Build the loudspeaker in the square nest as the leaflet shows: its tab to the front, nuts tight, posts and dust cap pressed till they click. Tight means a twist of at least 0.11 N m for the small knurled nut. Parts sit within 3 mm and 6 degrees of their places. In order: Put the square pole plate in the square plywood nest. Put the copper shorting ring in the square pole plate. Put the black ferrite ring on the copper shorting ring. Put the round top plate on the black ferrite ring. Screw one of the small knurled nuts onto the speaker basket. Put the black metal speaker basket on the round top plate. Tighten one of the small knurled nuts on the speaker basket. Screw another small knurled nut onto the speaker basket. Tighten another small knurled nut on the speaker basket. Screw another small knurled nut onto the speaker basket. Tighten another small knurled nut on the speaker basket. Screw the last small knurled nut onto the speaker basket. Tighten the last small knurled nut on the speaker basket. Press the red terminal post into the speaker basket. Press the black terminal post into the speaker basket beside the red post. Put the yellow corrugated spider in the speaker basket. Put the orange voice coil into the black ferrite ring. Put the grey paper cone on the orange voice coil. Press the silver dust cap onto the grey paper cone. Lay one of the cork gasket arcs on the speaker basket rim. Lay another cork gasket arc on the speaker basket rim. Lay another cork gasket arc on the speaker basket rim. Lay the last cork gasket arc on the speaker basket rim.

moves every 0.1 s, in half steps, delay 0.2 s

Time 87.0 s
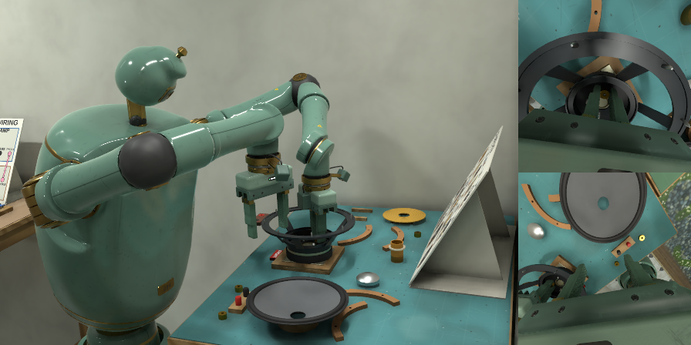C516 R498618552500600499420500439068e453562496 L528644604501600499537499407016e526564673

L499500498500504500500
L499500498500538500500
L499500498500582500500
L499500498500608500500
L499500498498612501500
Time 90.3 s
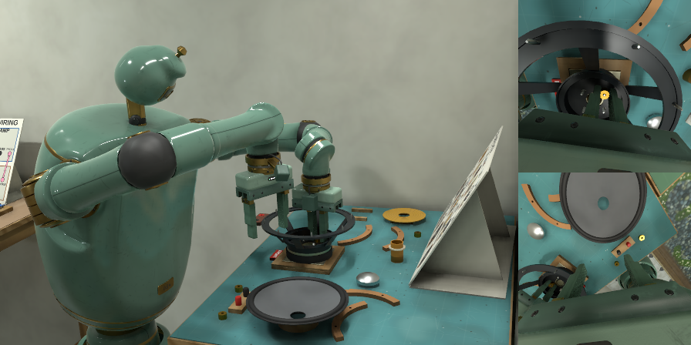C516 R498618552500600499420500439068e453562496 L528644604500600500576499435016e528599677

L500500500
L500500500499498498515
L500500500499498498503
L500498500
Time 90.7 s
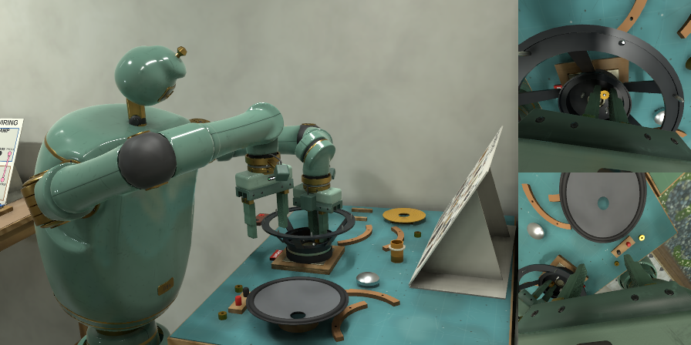C516 R498618552500600499420500439068e453562496 L528644604500600499575499434016e528599677

L498488501500494500500
L498478501500478500500
L497482499500438500500
L497492499500402500500
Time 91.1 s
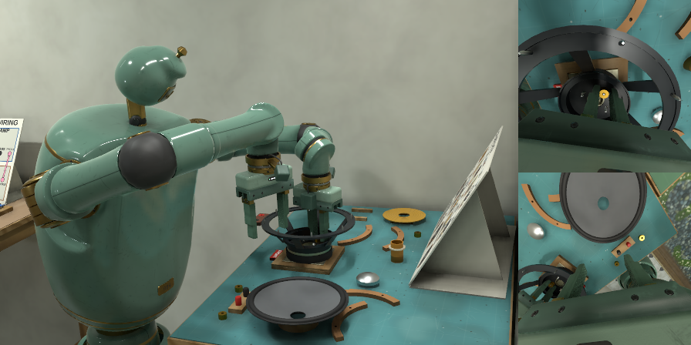C516 R498618552500600499420500439068e453562496 L528642604501600499578499437019e528597677

L497498502501386502500
L497500502500384500500
L497500499500382500500
L497500499500382500500
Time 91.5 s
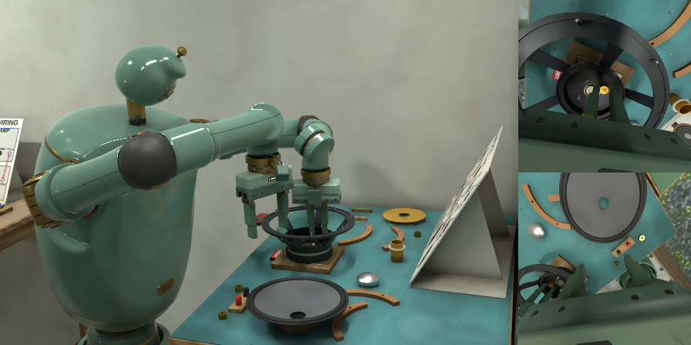C516 R498618552500600499420500439068e453562496 L528640604501600500599499512019e529591677

L497500499500380500500
L497502499500380500500
L499502498500384500500
L499500498500382500500
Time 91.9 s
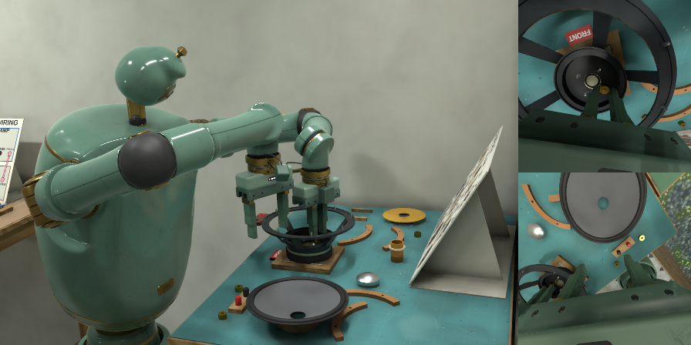C516 R498618552500600499420500439068e453562496 L527640604500600500564500577019e529587677

L499500498500382500500
L499500498500382500500
L500502500500382500500
L500502500500380500505
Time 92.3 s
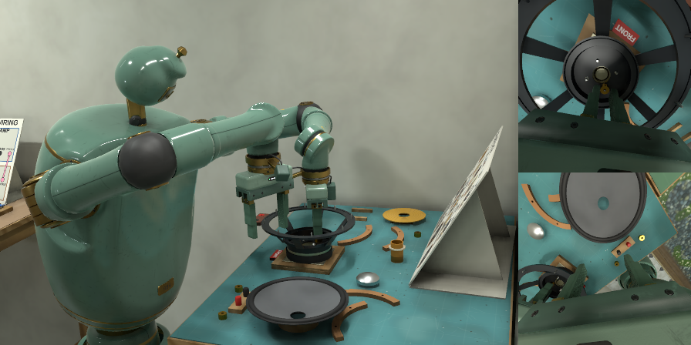C516 R498618552500600499420500439068e453562496 L527640604500600499484501599019e529583677

L500500500500382500500
L499500498500382500500
L500500500500382500500
L500502500501380502500
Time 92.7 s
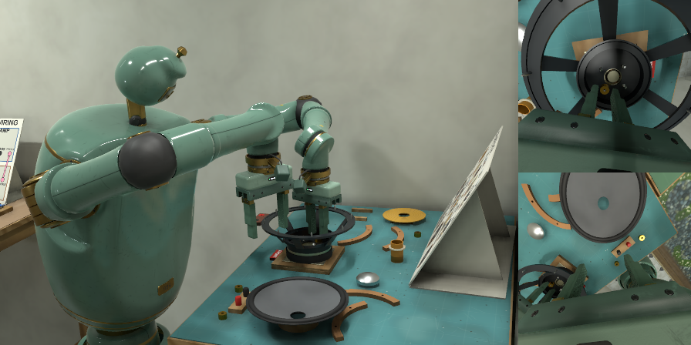C516 R498618552500600499420500439068e453562496 L528640604501600499414501552024e528578677

L500502500501382502500
L500500500500382500500e496470493
L501500502500384500500
L499500503500382500500
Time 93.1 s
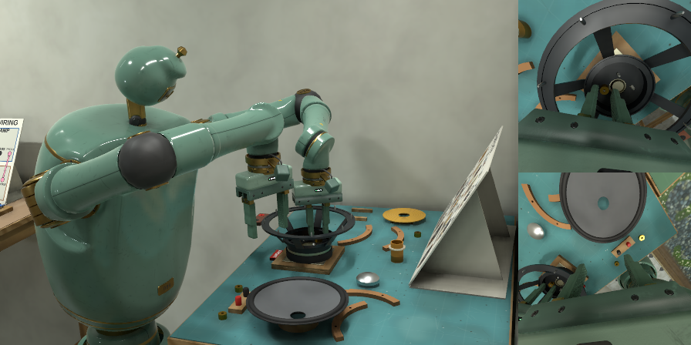C516 R498618552500600499420500439068e453562496 L528640603501600499405500468024e528573676

L498504501500382500500
L498508501500392500500
L498518501500430500500
L500526500500466500500
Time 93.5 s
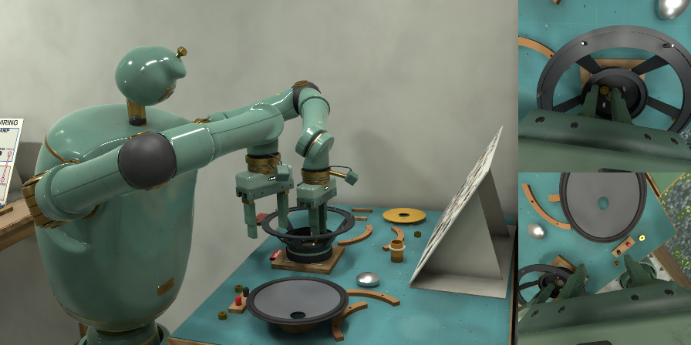C516 R498618552500600499420500439068e453562496 L528640604501600499462500408024e527568675

L498520501
L500506500500498500477
L498500501
hold
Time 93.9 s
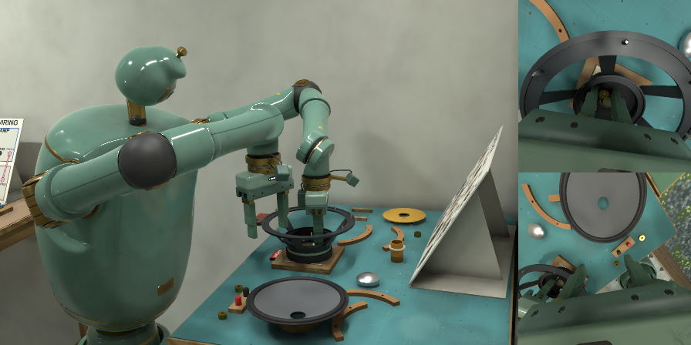C516 R498618552500600499420500439068e453562496 L528644604501600500485500401017e527569674

hold
L500500500500510500500
L499500498500552500500
L499500498500594500500
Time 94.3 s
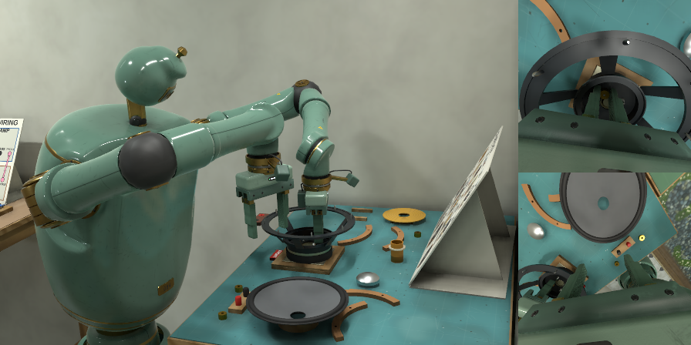C516 R498618552500600499420500439068e453562496 L528644604501600500482500402016e527569674

L499500498498614501500
L499500498498618501500
L497500499499618498500e502518503
L497500499499618498500
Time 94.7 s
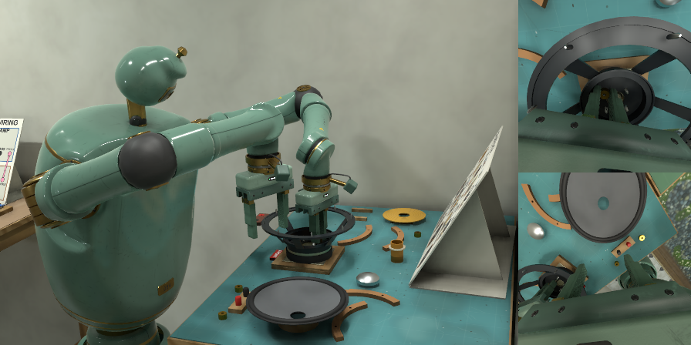C516 R498618552500600499420500439068e453562496 L528644604500600499420500440016e528574675

L497500499500616500500
L497500499500616500500
L497500499500618500500
L497500499500618500500
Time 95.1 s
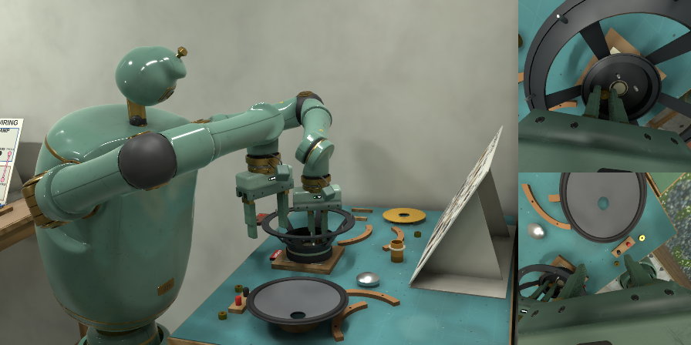C516 R498618552500600499420500439068e453562496 L528644604501600499405501531016e528578676

L498500501500616500500
L498500501498618501500
L498500501498618501500e499514503
L498500501499616498500
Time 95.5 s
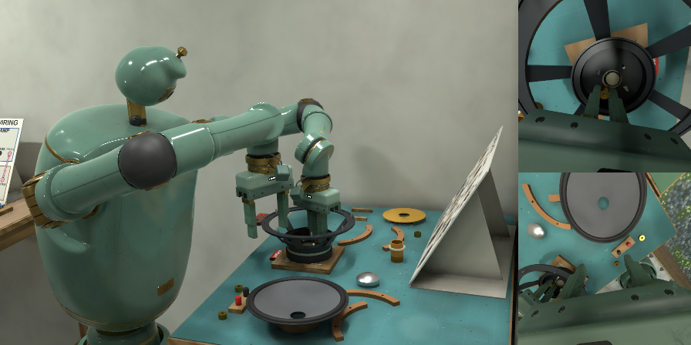C516 R498618552500600499420500439068e452562496 L527644604500600499452501588016e529583677

L498500501499618498500
L498500501500608500500
L498500501500568500500
hold
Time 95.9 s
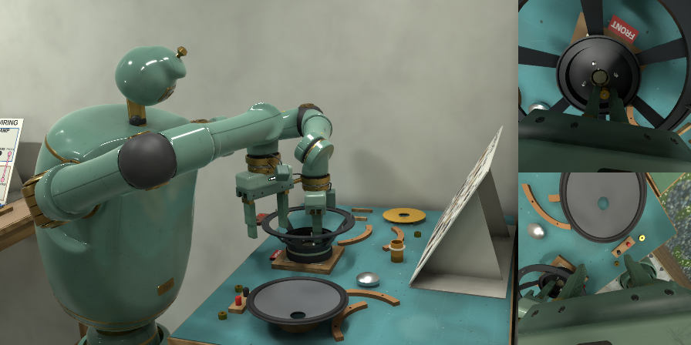C516 R498618552500600499420500439068e452562496 L527644604500600499531500595017e529587677

hold
L500502500500508500500
L500502500500542500500
L500502500500574500500
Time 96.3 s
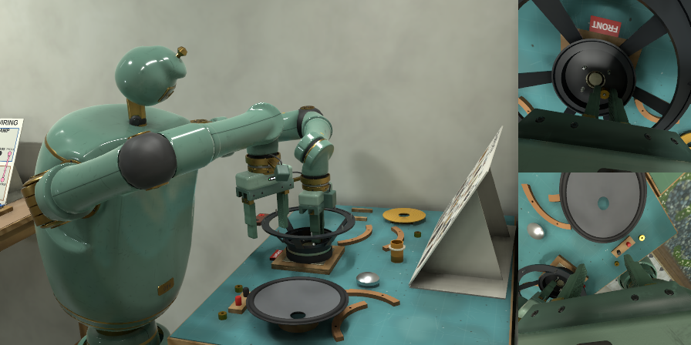C516 R498618552500600499420500439068e453562496 L527644604501600499543500590016e529587677

L498502501500560500500
hold
hold
hold
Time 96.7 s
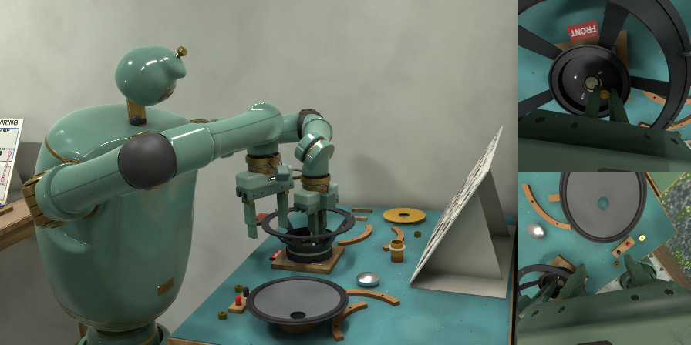C516 R498618552500600499420500439068e453562496 L527644604501600499572500569016e529589677

hold
hold
L498502501
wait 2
L498502501500544500500
L499502503500580500500
L499502503500562500500
hold
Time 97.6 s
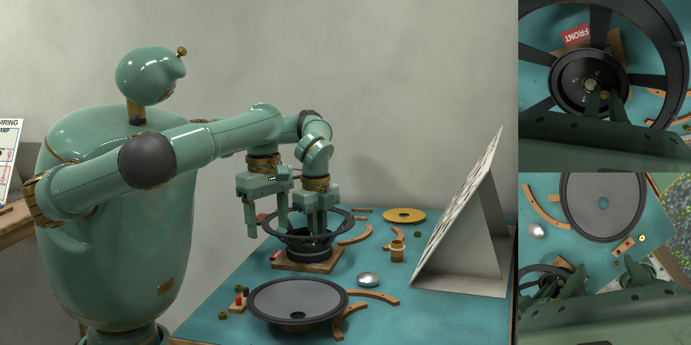C516 R498618552500600499420500439068e453562496 L527644604501600500589500546016e529591677

L500502500500504500500
hold
hold
hold
hold
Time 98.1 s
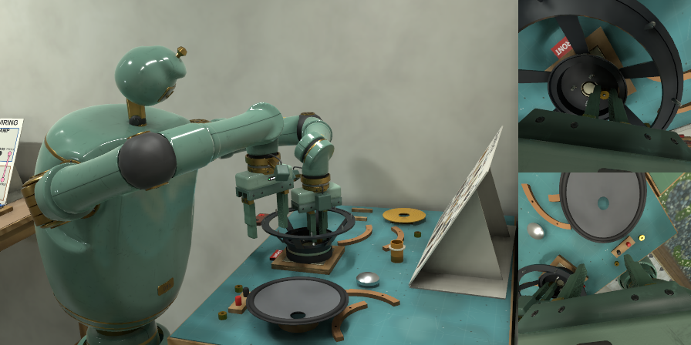C516 R498618552500600499420500439068e453562496 L527644604500600500593500537016e529591677

L500502500500542500500
L500502500500578500500
L500502500500564500500
hold
L498502501
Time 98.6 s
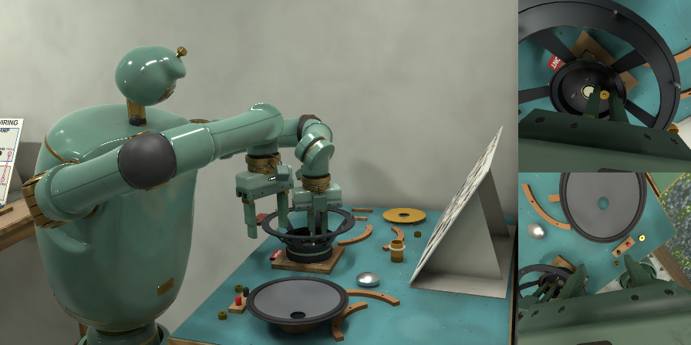C516 R498618552500600499420500439068e453562496 L528644604501600500600499500016e529594677

hold
L498502501500500500515
L498502501500500500503
L498500501
L500490500500494500500
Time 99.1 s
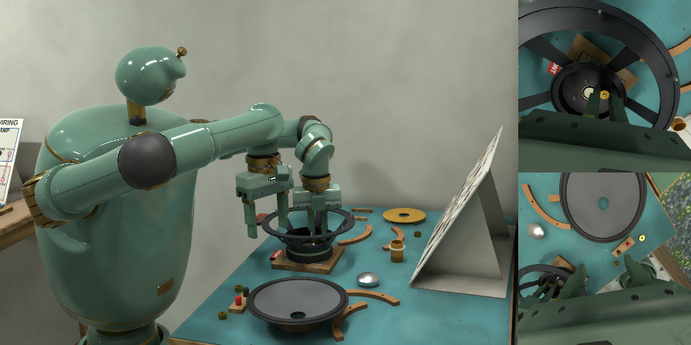C516 R498618552500600499420500439068e453562496 L527644604501600500600499500019e528594677

L500478500500482500500
L497480499499448498500
L497490499500412500500
L498498501500392500500e499470503
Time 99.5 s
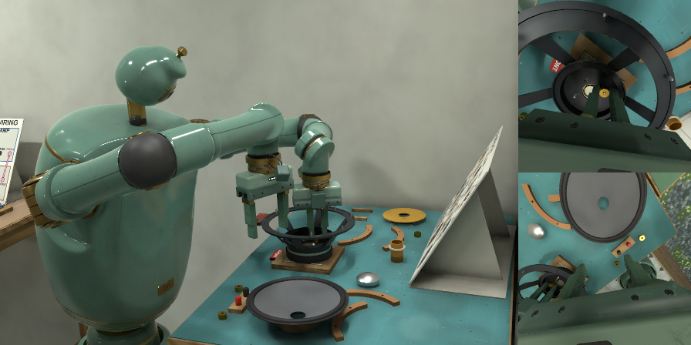C516 R498618552500600499420500439068e453562496 L527640604501600499599499517019e529591677

L498500501500388500500
L497500499500388500500
L497502499500388500500
L499502498500390500500
